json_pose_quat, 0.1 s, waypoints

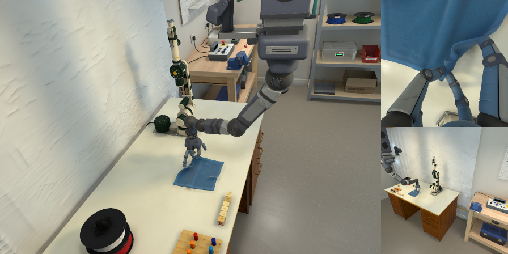R 439 -89 836, 0 0 -100, 89 -46 0, 2, tips 0 -7 148, 89 0 145, 2 11 148, -89 0 145. Base. Camera 4 1033 1894, 30 -76 -57, -95 -28 -12
{"arm": {"position": [0.439, -0.089, 0.836], "rotation": [0.002, -0.854, -0.520, 0.000], "gripper": 0.002, "thumb": [0.000, -0.007, 0.148], "index": [0.089, 0.000, 0.145], "middle": [0.002, 0.011, 0.148], "ring": [-0.089, 0.000, 0.145]}, "base": [0.000, 0.000, 0.000]}

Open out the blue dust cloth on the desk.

{"arm": {"position": [0.456, -0.098, 0.829], "rotation": [0.002, -0.892, -0.453, 0.000], "gripper": 0.000, "thumb": [0.000, 0.007, 0.142], "index": [0.090, 0.000, 0.145], "middle": [0.000, -0.006, 0.139], "ring": [-0.090, 0.000, 0.145]}}
